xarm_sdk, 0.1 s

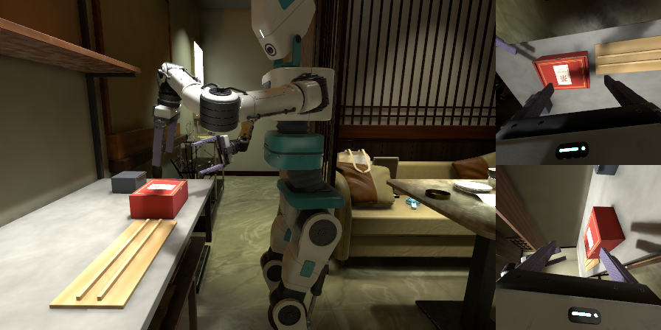R 406 -107 165, 76 64 -15, -21 2 -98, 111. L 499 118 220, 19 -16 -97, 10 98 -15, 128. Base. Camera 303 1023 373, -9 -97 -21, -100 9 1
right.set_servo_cartesian([406.2, -107.5, 164.8, -98.7, 8.3, -51.2])
right.set_gripper_position(736)
left.set_servo_cartesian([499.3, 118.0, 220.2, -171.5, 11.9, 176.0])
left.set_gripper_position(847)
base.move(0.0, 0.0, 0.0)

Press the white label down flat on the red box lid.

right.set_servo_cartesian([406.0, -111.2, 167.5, -98.5, 8.6, -51.2])
right.set_gripper_position(850)
left.set_servo_cartesian([499.1, 124.8, 226.7, -171.8, 11.9, 175.9])
left.set_gripper_position(850)
